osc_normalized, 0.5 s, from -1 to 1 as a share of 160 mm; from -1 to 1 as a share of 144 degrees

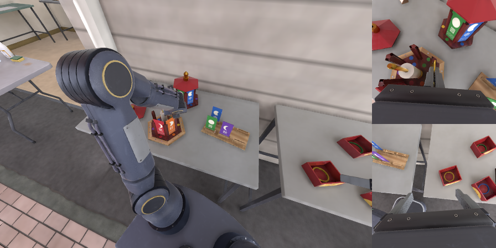R 408 -328 279, 46 21 -86, 41 -91 0, 110. L 438 382 131, 41 40 -82, 70 -71 0, 2. Camera 35 41 674, 53 34 -78, 55 -84 0

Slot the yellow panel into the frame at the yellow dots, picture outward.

[0.000, 0.000, 0.000, 0.000, 0.000, 0.000, -1.00, 0.003, -0.001, -0.001, 0.001, -0.001, 0.000, 0.64]
